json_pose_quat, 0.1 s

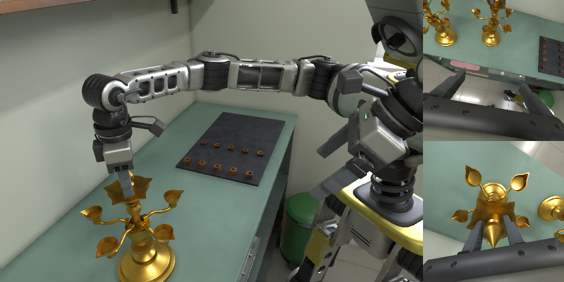R 590 -214 272, 0 0 -100, 18 98 0, 40. L 313 47 379, 37 -44 -82, -76 -65 0, 110. Base. Camera 636 304 665, -37 -77 -52, -89 45 -3
{"right": {"position": [0.590, -0.214, 0.272], "rotation": [0.001, -0.089, -0.996, -0.002], "gripper": 0.040}, "left": {"position": [0.313, 0.047, 0.379], "rotation": [0.125, 0.865, -0.401, 0.275], "gripper": 0.110}, "base": [0.000, 0.000, 0.000]}

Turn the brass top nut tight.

{"right": {"rotation": [0.001, -0.069, -0.998, -0.002]}}
